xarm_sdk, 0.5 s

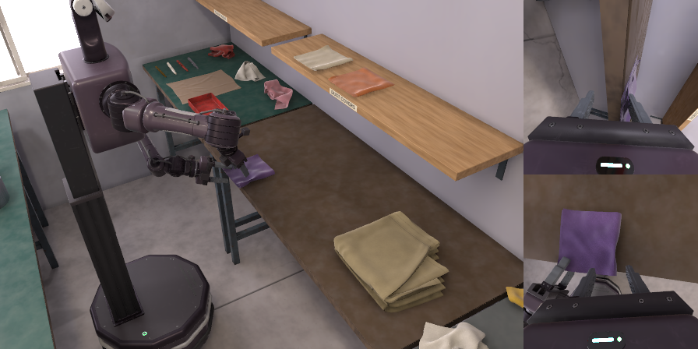R 439 -143 81, 34 13 -93, 21 -97 -6, 55. L 431 -9 -21, 89 -30 -34, 33 -11 94, 60. Base. Camera -120 -1565 1176, 33 73 -59, 89 -46 -7
right.set_servo_cartesian([438.8, -143.1, 81.1, -176.1, -21.1, 10.9])
right.set_gripper_position(427)
left.set_servo_cartesian([430.5, -8.8, -20.6, 110.1, 0.0, 71.6])
left.set_gripper_position(461)
base.move(0.0, 0.0, 0.0)

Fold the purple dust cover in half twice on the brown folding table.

right.set_servo_cartesian([438.8, -143.0, 81.2, -176.1, -21.1, 10.9])
left.set_servo_cartesian([430.9, -1.9, -21.1, 110.2, 0.0, 71.5])
left.set_gripper_position(459)
base.move(0.3, 0.2, 0.0)
